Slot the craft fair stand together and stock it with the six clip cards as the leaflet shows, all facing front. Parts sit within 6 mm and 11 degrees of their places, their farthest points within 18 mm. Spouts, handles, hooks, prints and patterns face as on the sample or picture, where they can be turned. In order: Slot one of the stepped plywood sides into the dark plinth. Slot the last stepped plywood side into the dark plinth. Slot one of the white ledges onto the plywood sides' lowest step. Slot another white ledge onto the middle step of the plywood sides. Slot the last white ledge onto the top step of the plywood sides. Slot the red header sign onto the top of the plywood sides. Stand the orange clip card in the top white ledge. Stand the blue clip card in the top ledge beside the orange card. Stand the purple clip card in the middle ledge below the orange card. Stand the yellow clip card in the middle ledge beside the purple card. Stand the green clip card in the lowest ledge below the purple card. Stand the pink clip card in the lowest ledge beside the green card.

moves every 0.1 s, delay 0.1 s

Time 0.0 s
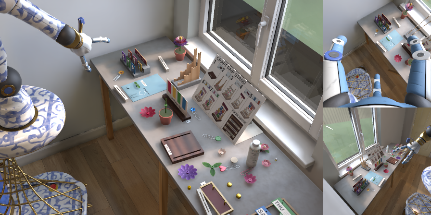C544 R422741589519572567582526449142t500418647i571541647m429541647e358642518

hold
R501500500t500506500i495497500m505497500
R503500501t500512500i490494500m510494500
Rt500511500i490494500m510494500
Rt500509499i491495499m509495499
Rt500506500i491495500m509495500
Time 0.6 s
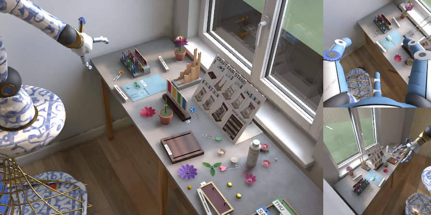C544 R423741589519572567582526449126t500429647i561535647m439535647e358642518

Rt500505500i490495500m510495500
Rt500506500i490494500m510494500
Rt500507500i490494500m510494500
Rt500508500i490494500m510494500 B504501504
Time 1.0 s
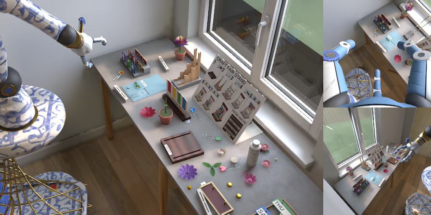C544 R423741589519572567582526449103t500437647i550529647m450529647e358642518

Rt500508500i490494500m510494500 B511503511
Rt500508500i490494500m510494500 B519505520
Rt500508500i490494500m510494500 B526507528
Rt500508500i489494500m511494500 B533509535
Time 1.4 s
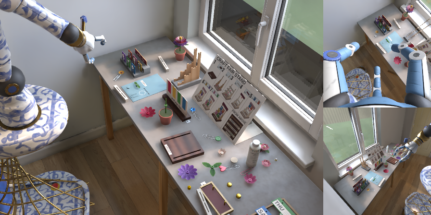C544 R425741593517572568584526452078t500447647i538522647m462522647e362642520

R501500501t500511500i489494500m511494500 B539511540
Rt500512500i489494500m511494500 B543513544
Rt500512500i490494500m510494500 B545514547
Rt500512500i495497500m505497500 B545514549
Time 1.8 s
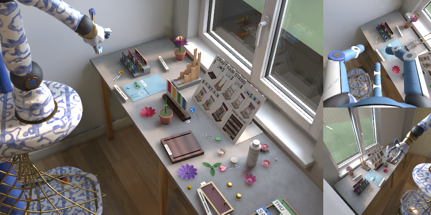C544 R431741609509572569589526462050t500460647i525515647m475515647e377642529

Rt500513500i496498500m504498500 B545514549
B544513546
Rt500505498i490494496m510494496 B540512542
Rt500502500i499499500m501499500 B535510537
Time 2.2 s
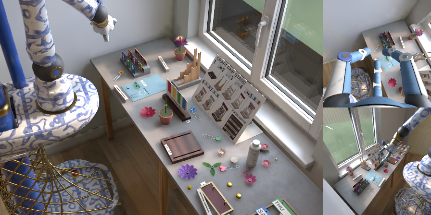C544 R435741629499572570593526475030t500475647i519511647m481511647e394642542

Rt500504499i497498498m503498498 B529508531
Rt500509497i492495496m508495496 B522506523
Rt500501501i503502501m497502501 B515504515
B507502507
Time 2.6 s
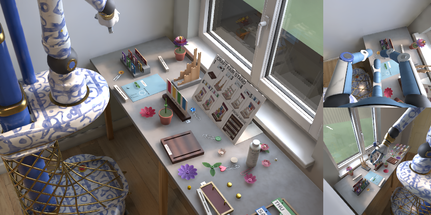C544 R436741643491572569595526484013t500482644i511506644m489506644e405642553

Rt500497502
hold
hold
hold
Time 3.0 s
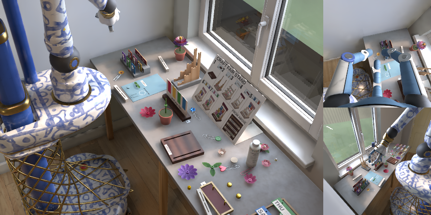C544 R436741644491572569595526485025t500479647i518510647m482510647e405642553

R508503501499496496500
R518506501498491491500
R527511501496485487500
R532515499495481483500
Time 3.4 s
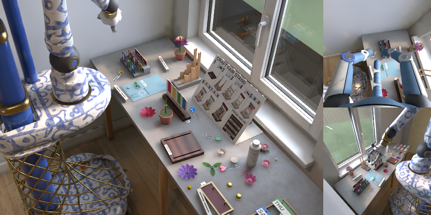C544 R440742645491573568598520491026t500479647i518511647m482511647e407642556

R535519497495479481500
R536521495495477480500
R536521495494476480500
R537520496494477480500
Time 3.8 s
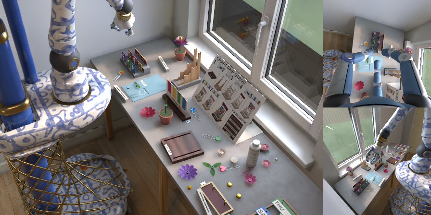C544 R455750643492580559597494522026t500479647i518511647m482511647e417644566

R537519498493476481500
R538519498493476482500
R538519498493476482500
R537520497492475483500
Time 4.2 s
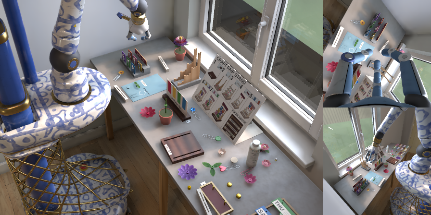C544 R471759642496587549578472556026t500479647i518511647m482511647e428648575

R537520497492475483500
R538520498492475484500
R538519498491475484500
R538519498491475484500
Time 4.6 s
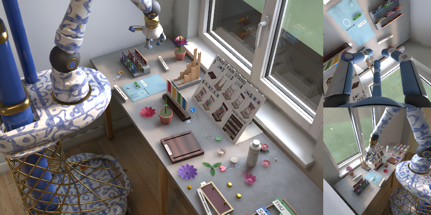C544 R488768640502593538543465583026t500479647i518511647m482511647e438654582

R538519498490474485500
R537520497490474486500
R537520498489474487500
R537519498489475487500
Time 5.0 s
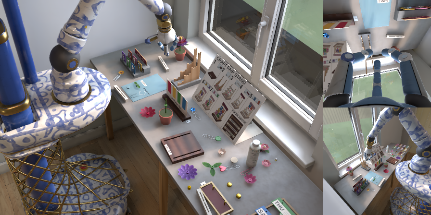C544 R504777639511596526500474597026t500479647i518511647m482511647e447663589

R537520498489474488500e515525518
R536523498489475489500e515527518
R526532499491483492500e516528515
R516539500495490495500e516528513
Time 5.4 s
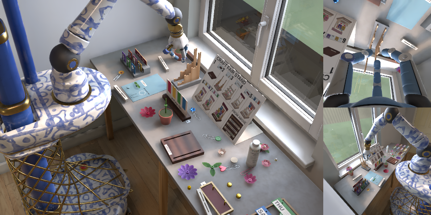C544 R521786638519597515460493591026t500479647i518511647m482511647e455674596

R508534501498496497500e512524510
R504524502e508517506
R502511502e504508503
Re501502501
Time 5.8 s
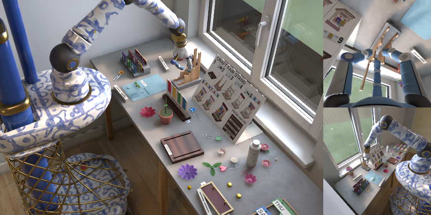C544 R526800638523597512451500587026t500479647i518511647m482511647e461684601

R499500500
hold
hold
R501506502501500500500
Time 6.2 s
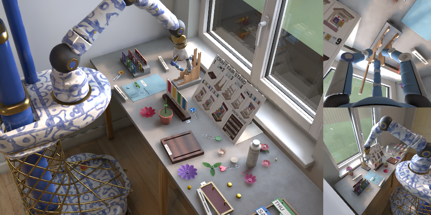C544 R526801639523597512452500588026t500479647i518511647m482511647e461685601

R501512505
R502516506501500499500
R502517505
R503518503
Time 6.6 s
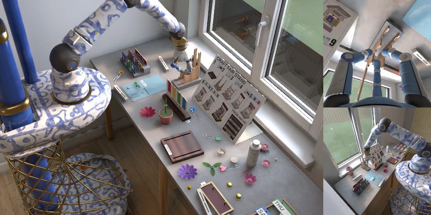C544 R527805640523596513452500588026t500479647i518511647m482511647e462688602

R504517503501500500500
R504515502
R503513501
R502507501
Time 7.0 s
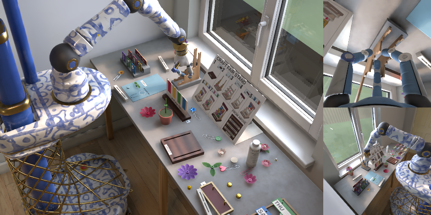C544 R528813642523596514452499588026t500479647i518511647m482511647e465694603

hold
hold
hold
R500500500t500503500i498498500m502498500
Rt500505500i496497500m504497500
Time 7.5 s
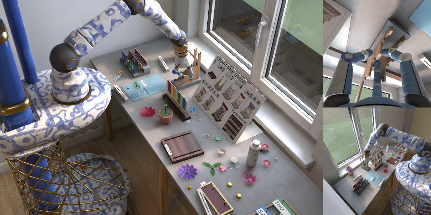C544 R529815642524596514452499588026t500479647i518511647m482511647e466696603

Rt500505500i496497500m504497500
Rt500505500i495498500m505498500
Rt500505500i495498500m505498500
Rt500505500i495497500m505497500
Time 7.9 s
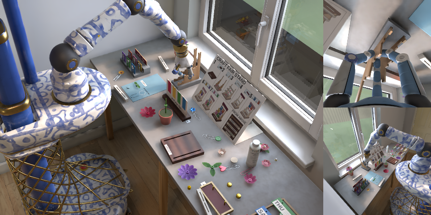C544 R529815642524596514452499588014t500486647i513508647m487508647e466696603

Rt500505500i495497500m505497500
Rt500501500i495497500m505497500
Rt500500499i500499499m505496499
Rt500503499i498498499m502498499
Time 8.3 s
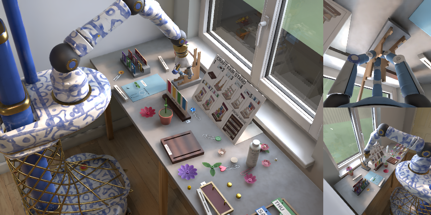C544 R529815642524596514452499588006t500488648i508506648m492506648e466696603

Rt500515493i486491491m513492491
Rt500525485i474484480m524485480
Rt500530479i469480470m530480470
Rt500528480m530481470
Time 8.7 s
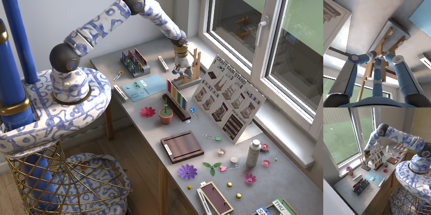C544 R529815642524596514452499588000t500490647i503505645m496505645e466696603

Ri473481474m529481472
Rt500528481
hold
hold
hold
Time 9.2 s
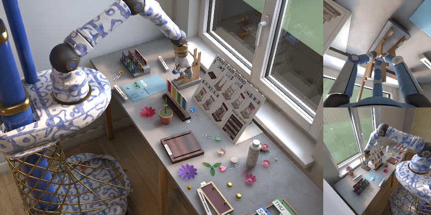C544 R529815642524596514452499588000t500491646i502505644m496505645e466696603

R499499501
hold
hold
R500497500
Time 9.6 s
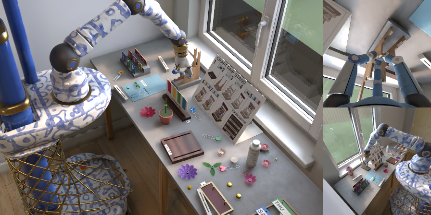C544 R529815642524596514452499588000t500491646i502504644m496505645e466696603

R500495500
R500488500
R499479500
R499468500502500498500
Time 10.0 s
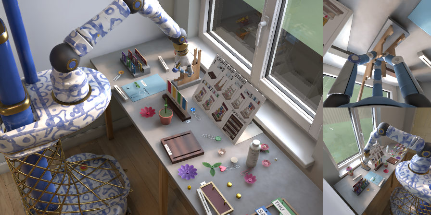C544 R529811642524596514452499588000t500491646i502505644m496505645e465694603

R499459498503500497500
R499453491504501495500
R499451484504501494500
R498455474503501495500
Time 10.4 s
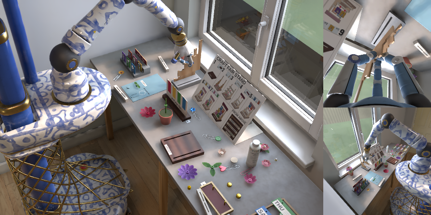C544 R528793640530594519452498588000t500491646i502505644m496504645e460681598

R497462465502501496500e483465474
R497472456500502497500e485471474
R497480451498503498500
R497489448497503499500
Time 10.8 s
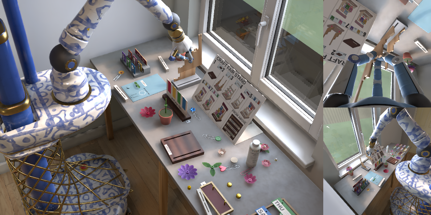C544 R527778623536591520454499589000t500491646i502505644m496504645e453666587

R497495447497502499500
R496498446496502500500
R496499446495503500500
R496500447495503500500
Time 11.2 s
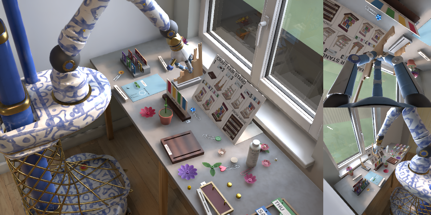C544 R526776600538591514458504590000t500491646i502505644m496504645e451659575

R497501447496503500500
R497501446496502500500
R496502446496502501500
R497504447497503501500
